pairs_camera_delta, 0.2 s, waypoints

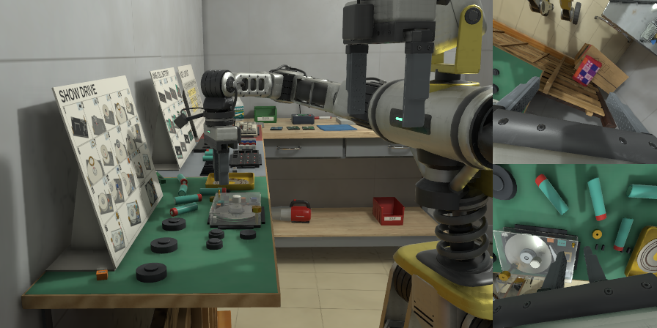R -56 31 1107, 2 98 22, -32 -20 93, 30. L 154 -62 557, 1 98 22, 27 21 -94, 110. Base. Camera 1348, -2 -98 -22

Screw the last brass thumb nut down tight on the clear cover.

R: position x=-16 y=-4 z=+30 rotation rx=+0.0 ry=-12.1 rz=-2.6 | L: position x=+0 y=+0 z=+0 rotation rx=-0.1 ry=+0.0 rz=+0.0 | base forward=+0 left=+0 turn_left=+0.0
